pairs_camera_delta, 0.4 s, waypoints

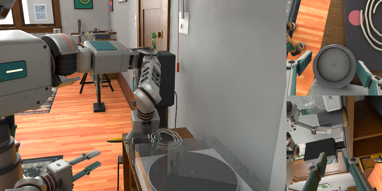R -183 244 994, 67 -24 70, 1 95 31, 38. L -5 210 1059, -7 79 61, 98 -6 20, 104. Camera 601, -1 -95 -31

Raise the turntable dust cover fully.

R: position x=+0 y=+0 z=+0 | L: position x=-3 y=-56 z=-26 rotation rx=-0.6 ry=+6.5 rz=+0.7
